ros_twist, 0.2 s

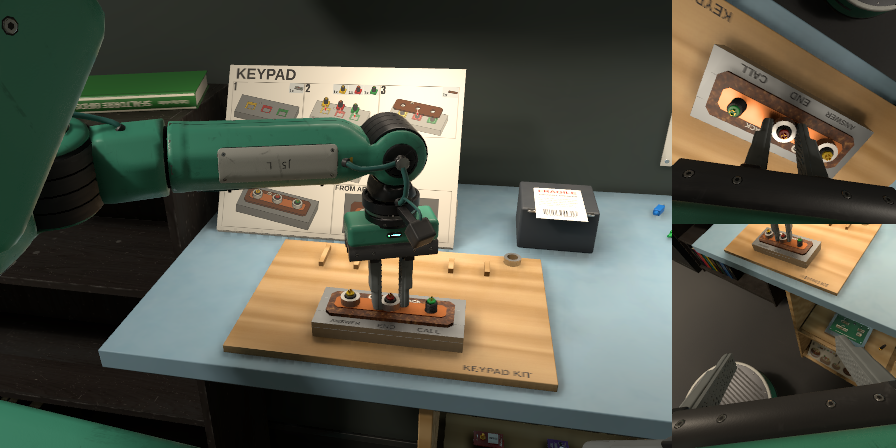R 374 -320 184, 49 55 -68, 72 -69 -4, 110. L 662 -56 57, 0 0 -100, -40 92 0, 25. Camera 0 -205 523, 84 28 -46, 30 -95 -3

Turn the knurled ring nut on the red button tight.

right_twist: {linear: {x: 0.000, y: 0.000, z: 0.000}, angular: {x: 0.00, y: 0.00, z: 0.00}}
right_gripper: {position: 0.110}
left_twist: {linear: {x: 0.000, y: 0.000, z: 0.000}, angular: {x: 0.01, y: 0.01, z: -0.02}}
left_gripper: {position: 0.035}
